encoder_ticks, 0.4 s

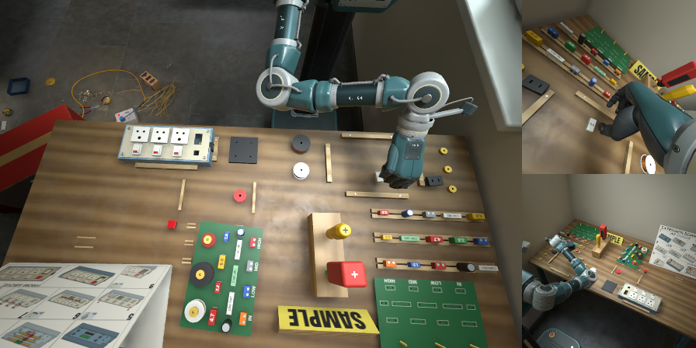R joints 58 8 -62 99 24 -100 62, 547 108 81, 1 0 -100, 100 6 1, 22, tips 15 21 124, 15 72 125, 7 43 74, -10 40 66, -22 39 59. Torso joints 642. Base. Camera 766 -224 667, -33 -1 -95, -6 100 1
2713,2142,1341,3179,2317,914,2756,22,15,21,124,15,72,125,7,43,74,-10,40,66,-22,39,59,642,0,0,2048

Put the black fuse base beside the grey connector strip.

2803,1981,1219,2982,2357,997,2840,22,15,21,124,15,72,125,7,43,74,-10,40,66,-21,39,59,643,0,0,2048
